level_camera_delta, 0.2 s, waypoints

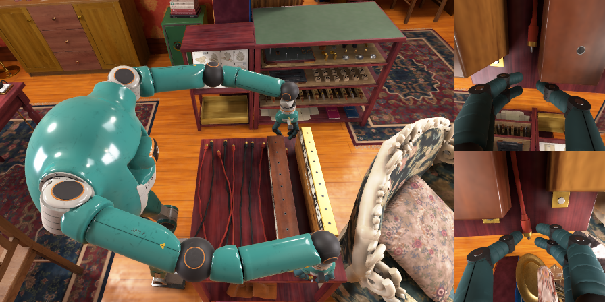R 202 863 232, 6 100 -1, 100 -6 1, 19, tips 0 -19 145, 12 18 146, -12 15 146. L 202 846 805, 5 100 1, -100 5 2, 20, tips 0 19 146, 12 -18 146, -12 -18 146. Base. Camera 888, -5 76 65, 100 6 0

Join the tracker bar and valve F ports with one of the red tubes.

R501497517500500500502t500500500i500501500m500503501 L500500500500500500499i500500500m500500500 B500500500
